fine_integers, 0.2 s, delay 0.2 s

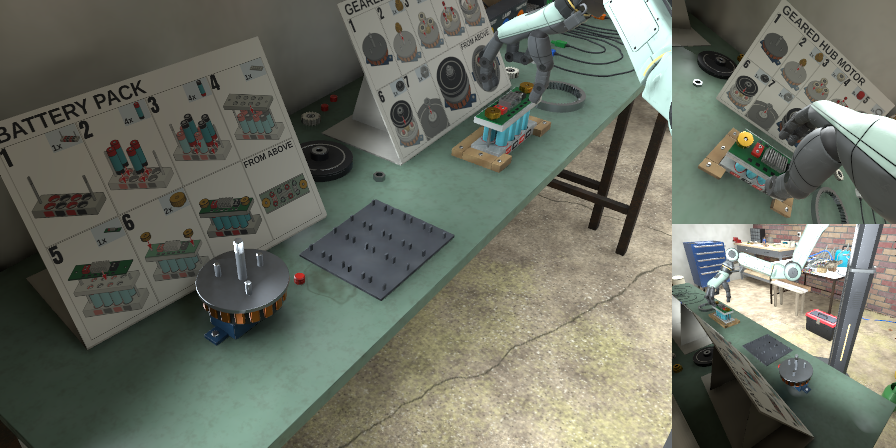R 619 242 116, 2 2 -100, 52 85 2, 69, tips 19 12 149, 31 100 150, 8 100 150, -14 48 80. Base. Camera -537 393 642, 79 12 -60, 14 -99 -1
61893,24159,11584,8452,30114,323,6852,1941,1249,14870,3089,9975,15008,801,10048,15023,-1354,4831,7965,0,0,0

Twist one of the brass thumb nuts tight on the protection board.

61963,24180,11804,8449,30150,293,6818,1955,1185,14887,3091,9984,15008,799,10074,15023,-1353,4831,7978,-5,0,1
